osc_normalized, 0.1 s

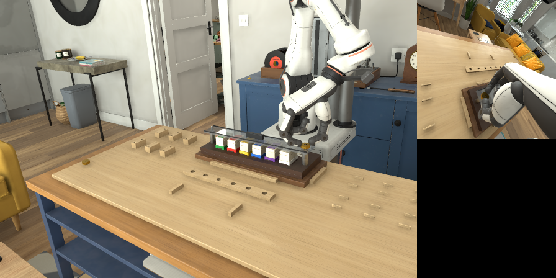R 496 230 944, 1 0 -100, 68 -74 0, 6, tips 24 45 154, 25 84 156, 9 61 99, -14 57 89, -30 56 80. Base. Camera 1372 619 1358, -71 -60 -37, -62 78 -7

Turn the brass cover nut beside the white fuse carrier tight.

[-0.008, 0.007, 0.001, -0.003, 0.003, -0.341, 1.00, 0.000, 0.000, 0.000, 0.000, 0.000, 0.000, 0.000, 0.000, 0.000, 0.000, 0.006, -0.007, -0.004, 0.002, -0.006, 0.000, 0.000, 0.000]
